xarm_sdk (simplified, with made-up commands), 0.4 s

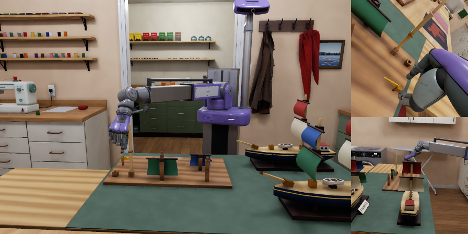R 884 -230 84, 1 -5 -100, 96 29 0, 12, tips 15 26 122, 15 69 123, 6 36 87, -9 31 79, -18 32 70. Base. Camera 1688 287 406, -92 -33 -20, -34 94 0
arm.set_servo_cartesian([884.3, -229.8, 84.2, -179.8, 3.1, 106.7])
arm.set_gripper_position(109)
arm.move_thumb(15.3, 25.8, 121.6)
arm.move_index(15.2, 69.1, 123.0)
arm.move_middle(6.0, 36.4, 86.7)
arm.move_ring(-9.1, 31.2, 78.6)
arm.move_little(-18.2, 32.2, 70.4)
base.move(0.0, 0.0, 0.0)

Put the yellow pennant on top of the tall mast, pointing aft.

arm.set_servo_cartesian([885.2, -231.7, 62.1, -180.2, 3.7, 106.4])
arm.set_gripper_position(106)
arm.move_thumb(15.4, 25.7, 121.7)
arm.move_index(14.9, 69.8, 123.1)
arm.move_middle(5.9, 36.0, 86.5)
arm.move_ring(-9.2, 31.1, 78.0)
arm.move_little(-17.6, 32.4, 70.8)
